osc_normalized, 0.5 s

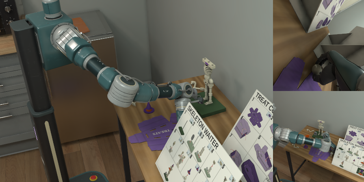R 354 -542 845, -41 1 -91, -5 -100 0, 32, tips 15 23 125, 23 69 126, 6 70 126, -10 40 66, -22 39 60. Base. Camera -353 -1643 1903, 36 78 -51, 88 -47 -8

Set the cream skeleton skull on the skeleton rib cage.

[0.000, 0.000, 0.000, 0.000, 0.000, 0.000, 0.71, 0.011, 0.116, -0.039, -0.005, -0.045, -0.018, 0.000, -0.044, -0.024, 0.001, -0.002, -0.016, 0.004, 0.002, -0.020, 0.000, 0.000, 0.000]
